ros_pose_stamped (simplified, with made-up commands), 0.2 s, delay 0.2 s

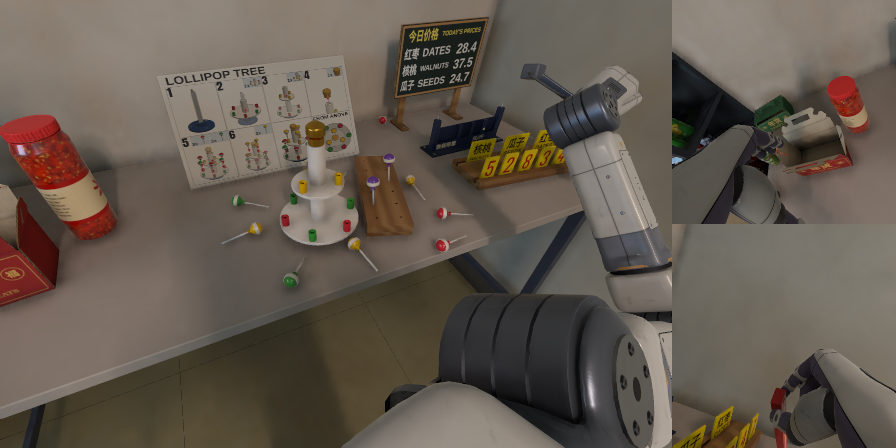R 159 -840 237, 21 -74 -63, -34 -66 66, 4, tips 15 35 124, 15 63 125, 7 45 63, -10 43 56, -22 42 51. L 623 80 393, 0 0 -100, -100 0 0, 96, tips 15 12 123, 21 -106 124, 4 -106 125, -13 -107 122, -28 -104 102. Base. Head -48 42. Camera 106 -63 477, 50 -56 -67, -75 -66 0
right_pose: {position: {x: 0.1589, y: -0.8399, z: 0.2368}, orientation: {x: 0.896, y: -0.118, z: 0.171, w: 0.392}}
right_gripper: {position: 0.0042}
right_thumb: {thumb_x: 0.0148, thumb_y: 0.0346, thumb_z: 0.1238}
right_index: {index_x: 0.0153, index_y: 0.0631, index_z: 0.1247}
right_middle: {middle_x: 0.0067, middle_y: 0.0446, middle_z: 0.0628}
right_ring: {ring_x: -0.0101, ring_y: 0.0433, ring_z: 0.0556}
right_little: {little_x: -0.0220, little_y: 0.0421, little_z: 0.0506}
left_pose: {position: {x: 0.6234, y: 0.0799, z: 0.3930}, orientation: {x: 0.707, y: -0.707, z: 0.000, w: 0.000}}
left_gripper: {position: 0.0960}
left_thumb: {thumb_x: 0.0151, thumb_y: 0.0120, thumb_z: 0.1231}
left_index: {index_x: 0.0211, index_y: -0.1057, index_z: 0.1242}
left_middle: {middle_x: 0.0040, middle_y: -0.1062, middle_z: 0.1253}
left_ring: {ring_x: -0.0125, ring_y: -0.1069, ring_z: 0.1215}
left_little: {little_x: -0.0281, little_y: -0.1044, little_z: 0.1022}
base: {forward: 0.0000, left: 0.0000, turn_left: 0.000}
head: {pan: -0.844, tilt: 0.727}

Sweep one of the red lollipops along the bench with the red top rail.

right_pose: {position: {x: 0.1821, y: -0.8189, z: 0.2974}, orientation: {x: 0.904, y: -0.064, z: 0.199, w: 0.373}}
right_gripper: {position: 0.0000}
right_thumb: {thumb_x: 0.0193, thumb_y: 0.0727, thumb_z: 0.1038}
right_index: {index_x: 0.0234, index_y: 0.0251, index_z: 0.1038}
right_middle: {middle_x: 0.0067, middle_y: 0.0446, middle_z: 0.0627}
right_ring: {ring_x: -0.0104, ring_y: 0.0427, ring_z: 0.0558}
right_little: {little_x: -0.0214, little_y: 0.0417, little_z: 0.0509}
left_pose: {position: {x: 0.6232, y: 0.0802, z: 0.3932}, orientation: {x: 0.707, y: -0.707, z: 0.000, w: 0.000}}
base: {forward: -0.0001, left: 0.0000, turn_left: 0.000}
head: {pan: -0.841, tilt: 0.727}
